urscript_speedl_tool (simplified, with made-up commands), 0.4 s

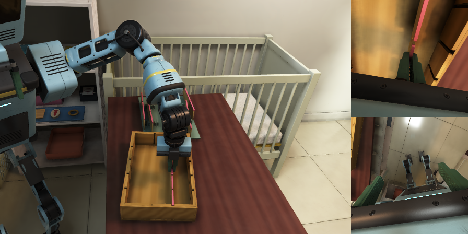R -393 367 535, 0 100 0, -75 0 -66, 110. L 40 703 682, 1 100 -2, 100 -1 3, 4. Base. Camera 772, 4 58 81, 100 -7 0

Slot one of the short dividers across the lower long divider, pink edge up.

right: speedl(in_tool([0.000, 0.000, 0.000, 0.00, 0.00, 0.00]), a=5)
right: rq_move(0)
left: speedl(in_tool([0.000, 0.000, -0.004, 0.01, 0.01, 0.00]), a=5)
left: rq_move(204)
set_base([0.000, 0.000, 0.000])
